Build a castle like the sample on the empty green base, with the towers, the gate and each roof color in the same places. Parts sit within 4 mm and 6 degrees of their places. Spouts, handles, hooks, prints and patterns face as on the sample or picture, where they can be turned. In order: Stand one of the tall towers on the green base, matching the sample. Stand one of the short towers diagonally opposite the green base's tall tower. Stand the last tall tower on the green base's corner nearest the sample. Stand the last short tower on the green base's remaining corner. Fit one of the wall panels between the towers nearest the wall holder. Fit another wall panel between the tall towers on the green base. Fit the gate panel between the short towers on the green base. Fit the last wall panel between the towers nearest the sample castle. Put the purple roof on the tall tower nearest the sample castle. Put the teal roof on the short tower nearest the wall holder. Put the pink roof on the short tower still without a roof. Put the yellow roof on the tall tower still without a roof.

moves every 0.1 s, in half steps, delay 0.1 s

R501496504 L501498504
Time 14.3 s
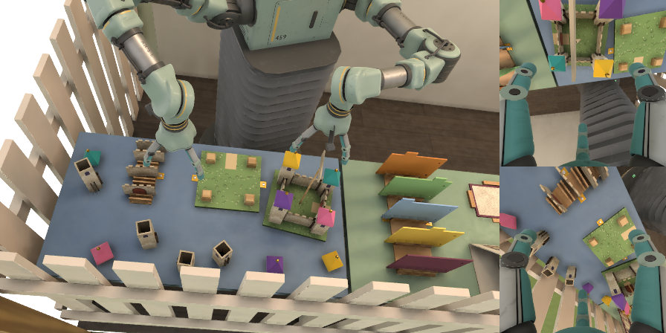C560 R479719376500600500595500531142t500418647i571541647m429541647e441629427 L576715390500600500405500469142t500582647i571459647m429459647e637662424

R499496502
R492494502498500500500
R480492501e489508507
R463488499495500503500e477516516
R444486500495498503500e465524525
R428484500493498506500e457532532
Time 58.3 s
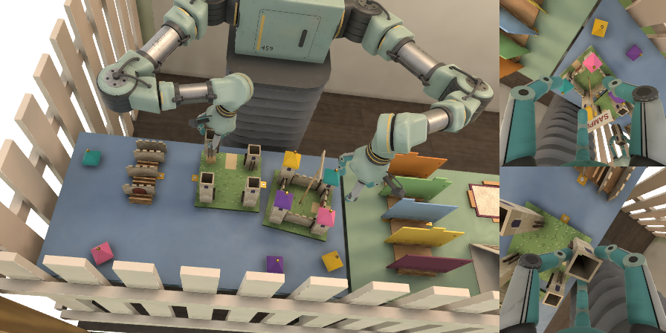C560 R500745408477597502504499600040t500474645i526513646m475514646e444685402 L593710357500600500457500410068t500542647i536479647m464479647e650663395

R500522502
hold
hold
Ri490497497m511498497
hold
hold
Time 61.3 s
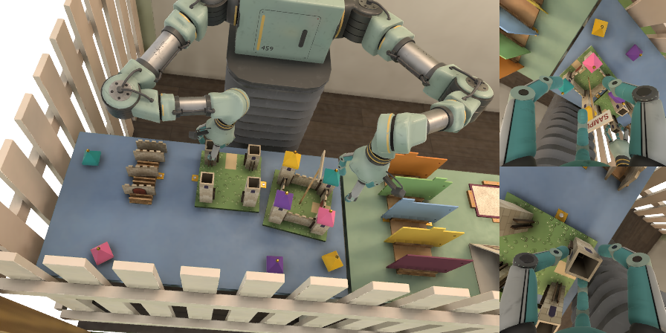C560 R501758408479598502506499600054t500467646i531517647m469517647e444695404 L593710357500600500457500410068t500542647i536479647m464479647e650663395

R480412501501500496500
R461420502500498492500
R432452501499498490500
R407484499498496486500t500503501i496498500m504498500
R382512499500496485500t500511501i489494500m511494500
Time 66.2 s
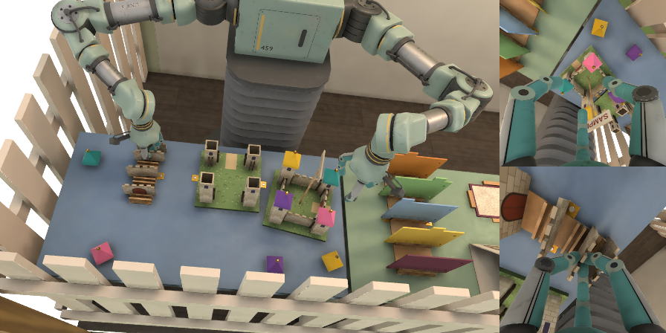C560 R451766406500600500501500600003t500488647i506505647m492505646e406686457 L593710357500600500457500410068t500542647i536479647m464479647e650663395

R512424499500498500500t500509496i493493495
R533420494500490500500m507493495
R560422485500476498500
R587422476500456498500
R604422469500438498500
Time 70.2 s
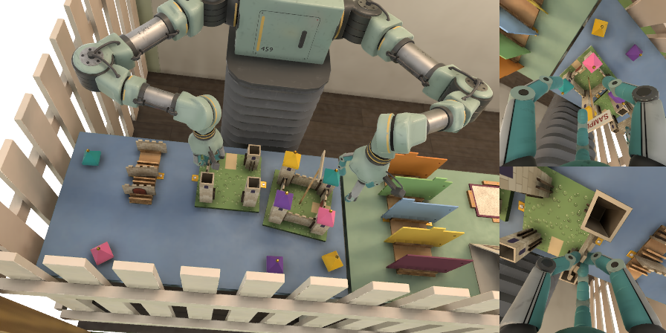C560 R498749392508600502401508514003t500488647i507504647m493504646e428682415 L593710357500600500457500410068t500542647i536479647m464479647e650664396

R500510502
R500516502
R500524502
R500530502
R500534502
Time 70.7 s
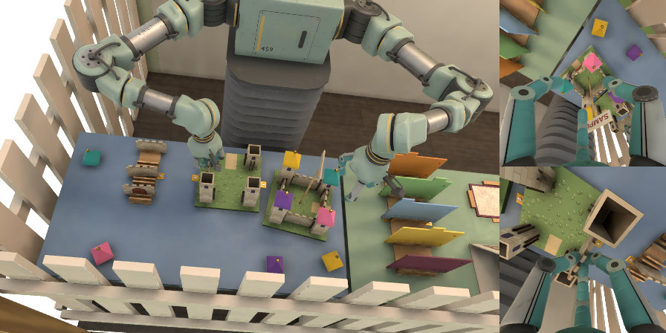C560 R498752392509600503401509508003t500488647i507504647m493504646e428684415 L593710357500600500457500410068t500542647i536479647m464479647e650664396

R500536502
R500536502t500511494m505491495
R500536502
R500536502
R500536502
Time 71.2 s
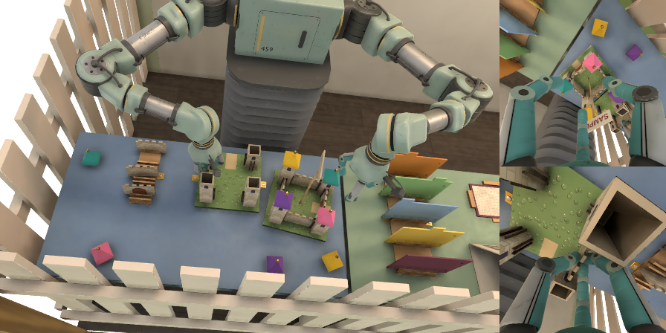C560 R498760392509600503401508508002t500488647i507504647m493504646e429688415 L593710357500600500457500410068t500542647i536479647m464479647e650664396

R500530502
R500522502
R500512502
hold
hold
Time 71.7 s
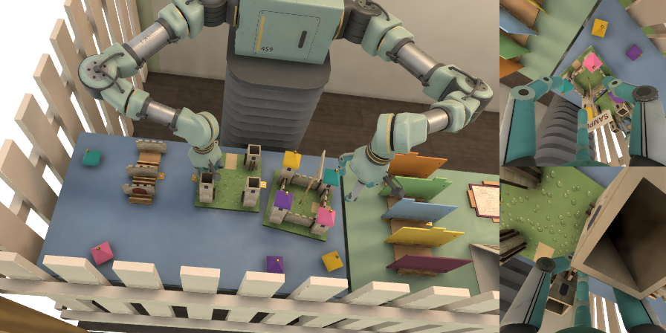C560 R498765391509600503401509508002t500488647i507504646m493504646e429691415 L593710357500600500457500410068t500542647i536479647m464479647e650664396

hold
Rt500506497i498497498m502496498
R500496502t500500501i499500500m501500500
Rt500499500i501501500m499501500
Rt500498500i503501500m497501500
R500498502t500497499i504501500m496501500
R500496502t500493499i509504500m492503500
R500488502t500495499i507504500
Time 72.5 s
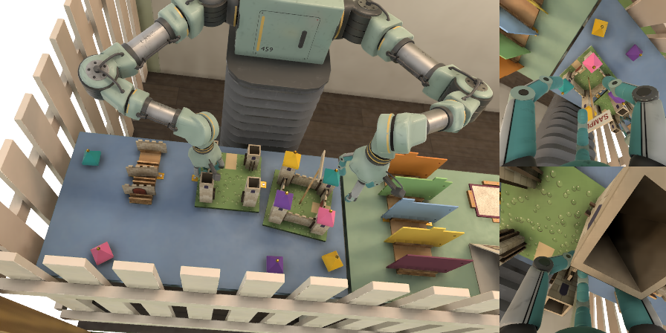C560 R498765391509600503401509508010t500484647i510506647m490506646e429691415 L593710357500600500457500410068t500542647i536479647m464479647e650664395

R500476502t500498500i505503500
R500454502
R499440502t500501500m499501501
R488434503500502500500
R476444504500506500500
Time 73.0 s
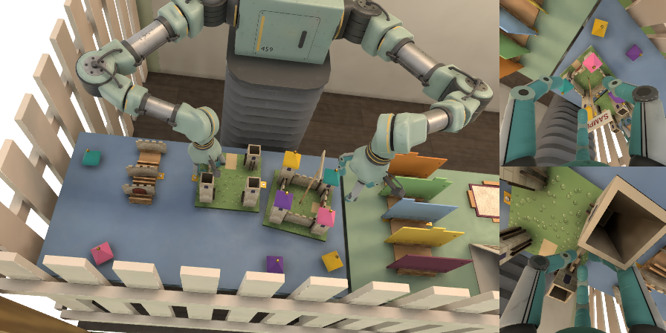C560 R498758392509600503401509508021t500481647i516509647m484509647e429688415 L593710357500600500457500410068t500542647i536479647m464479647e650664396

R455460503500518502500
R439476503501532504500t500497500i503501500m498502500
R426486502503550505500
R422492503503564505500i502501500
R422496503503574505500
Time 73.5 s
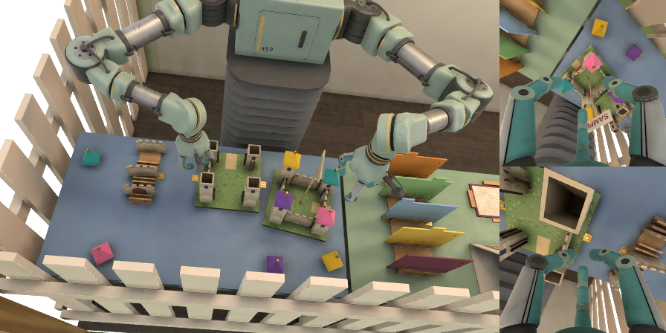C560 R488752392508600502404507526026t500479647i518510647m482511647e423684422 L593710357500600500457500410068t500542647i536479647m464479647e650664396

R423498505504580507500m499500500
R422498503504582507500
R422498503502584508500
R422500503501584506500
R423500505501582506500
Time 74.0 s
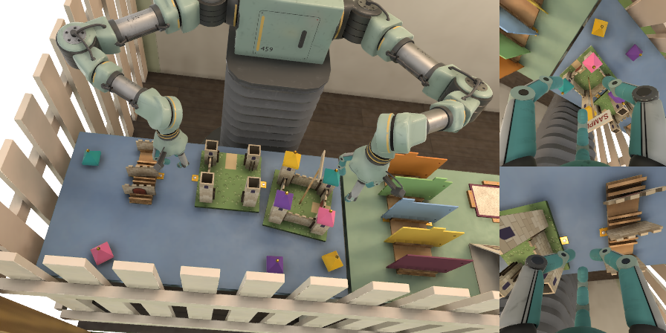C560 R472752392504600501432502573027t500478647i519510647m481511647e415684433 L593710357500600500457500410068t500542647i536479647m464479647e650664396

R422500503500582506500
R424502503500580506500
R424504503500572506500
R427506504499560504500
R433512503499542504500
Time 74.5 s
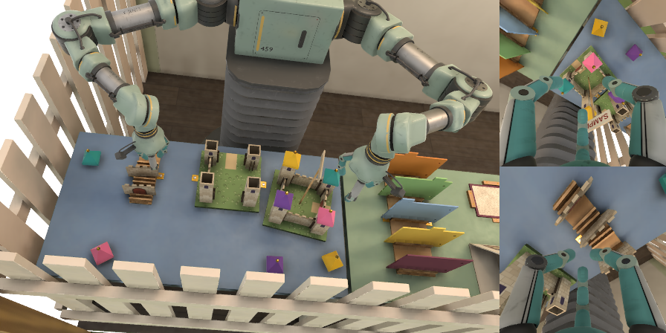C560 R456753392501600500481500598027t500478647i519510647m481511647e410685444 L593710357500600500457500410068t500542647i536479647m464479647e650664395

R445520504499526502500
R466524503
R482524503
hold
hold
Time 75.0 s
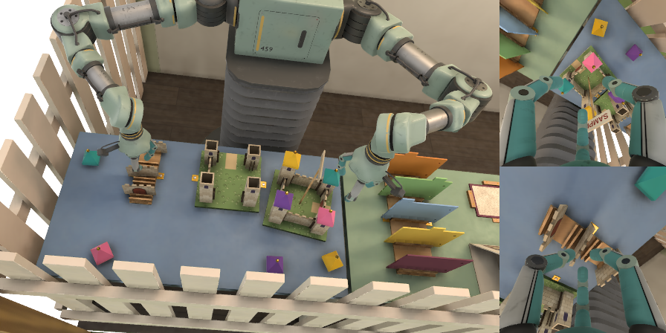C560 R447757392500600500496500600027t500478647i519510647m481511647e408685450 L593710357500600500457500410068t500542647i536479647m464479647e650664395

R502500501
hold
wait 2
R504504501
R504514501500502500500
R504528501
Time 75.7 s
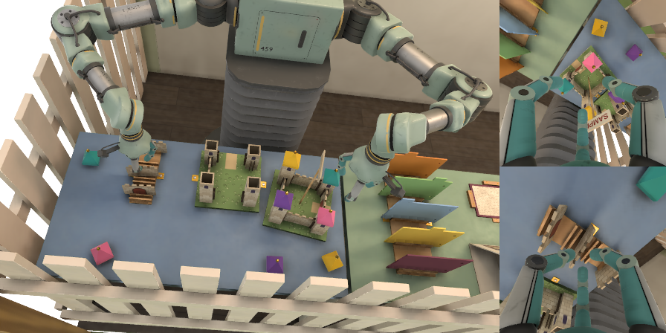C560 R447758392500600500496500600027t500478647i519510647m481511647e408686450 L593710357500600500457500410068t500542647i536479647m464479647e650664395

R502536501e505506486
R502534501e505510488
R502526501500500500500t500505500i496498500m504497500e505508488
R503516503m505497500e504506491
R503510503t500506500i495498500m505497500e502504493
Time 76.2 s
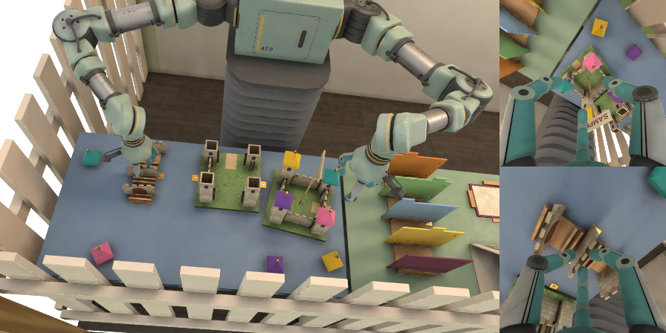C560 R447765392500600500497500600023t500481647i517510647m483510647e408687448 L593710357500600500457500410068t500542647i536479647m464479647e650664395

Rt500506500i495497500m505497500
Rt500505500i495497500m505497500
Rt500506500i495497500m506497500
Rt500504500i495497500m506497500
Rt500500499i495497499m501499499
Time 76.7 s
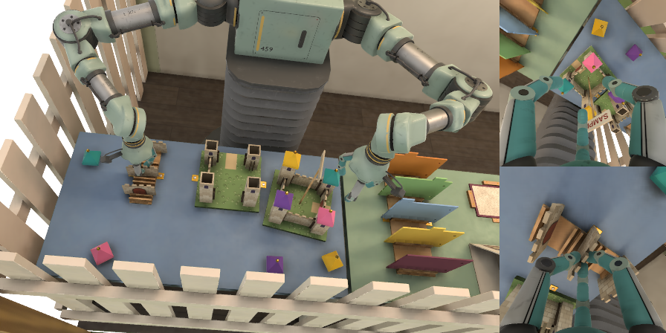C560 R448766392500600500497500600008t500488648i511507647m490506648e409688448 L593710357500600500457500410068t500542647i536479647m464479647e650664395

Ri494496499
R500498502t500504498i497498498m504497498
R500496502t500509497i496497497m509495496
R500484502t500512495i492494494m512492494
R502468501
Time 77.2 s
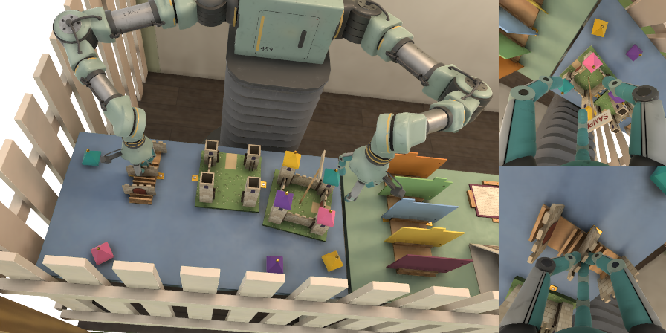C560 R447766392500600500497500600004t500489647i507506647m493506647e409688448 L593710357500600500457500410068t500542647i536479647m464479647e650664395

R502442501t500510496m509492495
R504420501i492493495m508492495
R516398498500498500500
R533384494500494500500
R568388485500488500500
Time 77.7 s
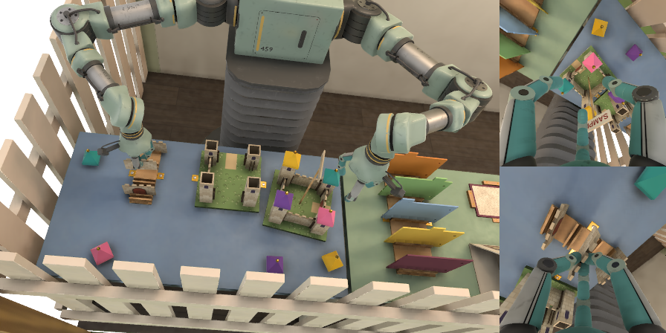C560 R448753392500600500496500600003t500489647i507505647m494505647e408684449 L593710357500600500457500410068t500542647i536479647m464479647e650664395

R597400477500482500500
R623420471498478500500
R634436466498474499500t500510495i493492495m507491494
R640446464498472499500
R640448464498472499500
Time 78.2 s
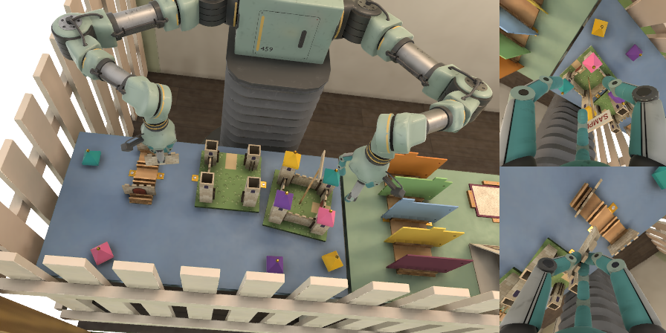C560 R469736386500600499483501599003t500489648i507505647m494505647e414679435 L593710357500600500457500410068t500542647i536479647m464479647e650664395

R642448466498472499500
R642448466498474499500
R642450466498474499500
R640452466498474499500
R628466469498478500500
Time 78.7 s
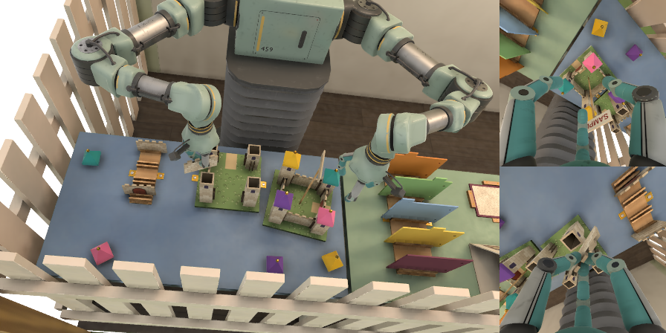C560 R497726379501600497465503594002t500489648i507505647m494505647e431674412 L593710357500600500457500410068t500542647i536479647m464479647e650664395

R613486473498482500500
R580522482498488500500
R547554490i494492495m506491495
R518580497
R502590501
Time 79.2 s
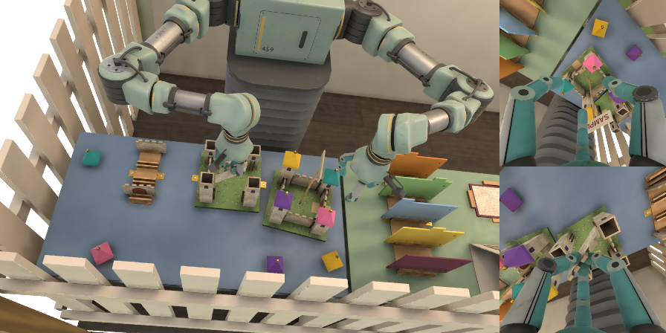C560 R515728374501600497455503589003t500489648i507505647m494505647e448673399 L593710357500600500457500410068t500542647i536479647m464479647e650664396

R499590502
R499584502
R500566502
R500546502
R500524502
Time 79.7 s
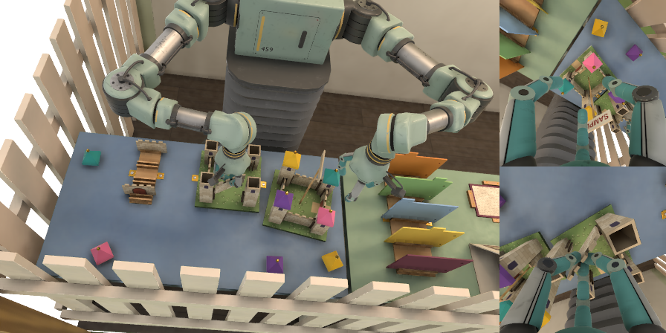C560 R515745374501600497455503589003t500489648i507505646m494505647e448684399 L593710357500600500457500410068t500542647i536479647m464479647e650664396

Rt500511494m505491496
hold
Rt500510495i491494494m510493494
hold
hold
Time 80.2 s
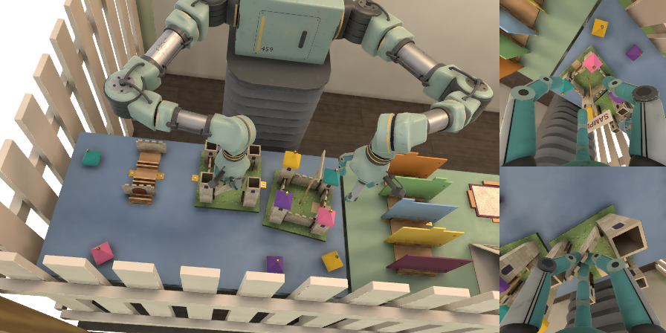C560 R516747374501600497455504589002t500489647i507505646m494505647e448686399 L593710357500600500457500410068t500542647i536479647m464479647e650664396

R500498502500522498500
R501502504497544497500
R501504504497562497500
R501504504495566497500
R501504504497560497500
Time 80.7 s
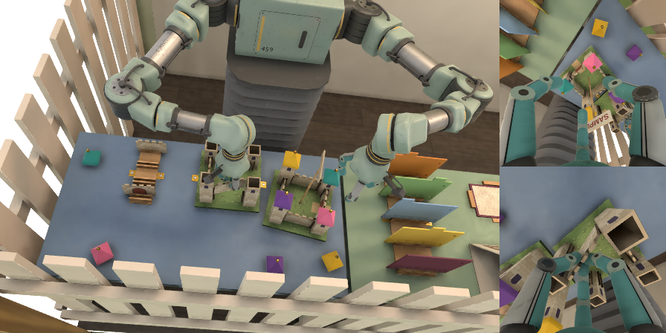C560 R516748374502600495476505597002t500489647i507505646m494505647e448688400 L593710357500600500457500410068t500542647i536479647m464479647e650664396

R501504504497550497500
R501506504498534499500
R500504502498522499500
R500510502
R499516504500504500500
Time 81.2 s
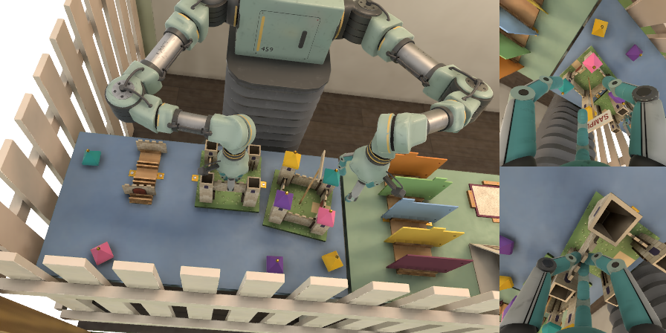C560 R516749374502600493505507600002t500489647i507505646m494505647e448692400 L593710357500600500457500410068t500542647i536479647m464479647e650664396

R499524504
R499530502
R500534502
R500536502
R500536502
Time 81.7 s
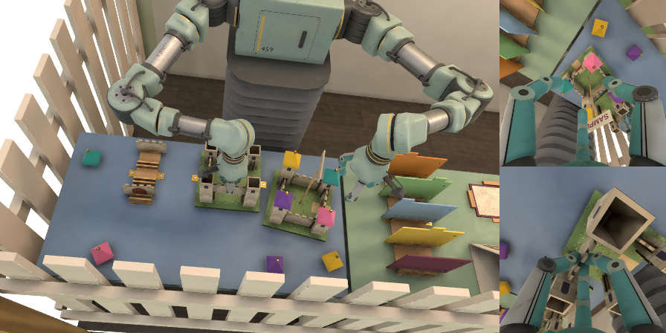C560 R516755374502600493506507600002t500489647i507505646m494505647e448695401 L593710357500600500457500410068t500542647i536479647m464479647e650664396

R500536502
R499536502
R499536504
R499530502
R500522502
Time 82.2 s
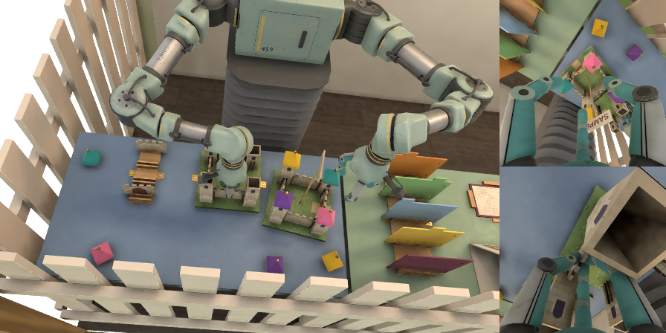C560 R516763374502600493506507600002t500489647i507505646m494505647e449700402 L593710357500600500457500410068t500542647i536479647m464479647e650664396

R500512500
R500504502
hold
hold
Rt500505498i496497498m505496497
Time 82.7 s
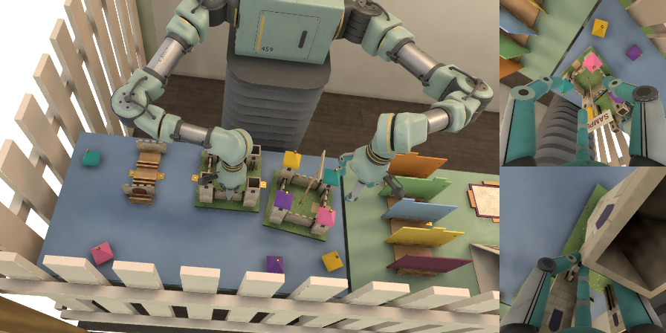C560 R516765374502600493506507600003t500489648i507505646m494505647e449702402 L593710357500600500457500410068t500542647i536479647m464479647e650664396

R499498502t500501500i499500500m501500500
Rt500498500i501501500m499501500
Rt500497500i502501500m497501500
Rt500496499i504501499m496501499
R500496502t500493500i507503500m491504500
R500486502t500495499i507503500
R500470502t500498499m495502500
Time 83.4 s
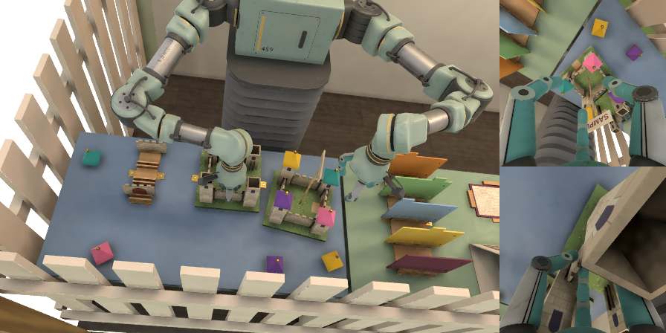C560 R516765374502600493506507600016t500482647i512508646m488508647e449702402 L593710357500600500457500410068t500542647i536479647m464479647e650664396

R500446502
R499422502
R497398503
R495382503
R484368504
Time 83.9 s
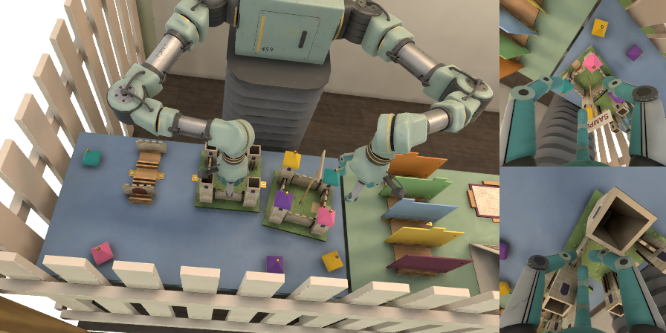C560 R516752374502600493506507600021t500481646i516510646m484510647e448696401 L593710357500600500457500410068t500542647i536479647m464479647e650664396

R472366503502498501500t500497500i503501500m497501500
R448388505
R427420504504496501500
R400470505504496501500
R382508505504496501500
